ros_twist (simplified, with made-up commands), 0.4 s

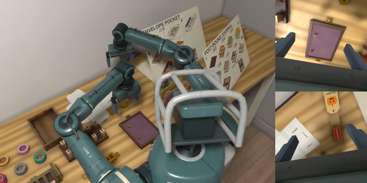R 644 -177 164, 17 -6 -98, -35 -94 -1, 110. L 415 -44 137, 0 0 -100, 0 -100 0, 110. Base. Camera -205 383 1010, 54 -43 -72, -62 -78 0

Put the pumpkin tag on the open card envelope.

right_twist: {linear: {x: 0.000, y: 0.000, z: 0.000}, angular: {x: 0.00, y: 0.00, z: 0.00}}
right_gripper: {position: 0.110}
left_twist: {linear: {x: 0.000, y: 0.000, z: 0.000}, angular: {x: 0.00, y: 0.00, z: 0.00}}
left_gripper: {position: 0.110}
cmd_vel: {linear: {x: 0.041, y: -0.053}, angular: {z: -0.017}}
